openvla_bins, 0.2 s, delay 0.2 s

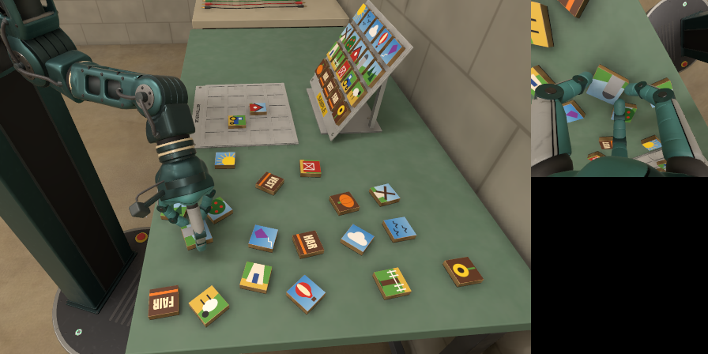R -137 86 648, -1 72 69, -41 -63 66, 41, tips 0 -52 154, 15 9 151, -15 9 151. Base. Camera 1378, 1 -72 -69

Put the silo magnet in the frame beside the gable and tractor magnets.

139 103 153 132 129 132 45 128 128 128 128 128 128 128 128 128 128 128 128
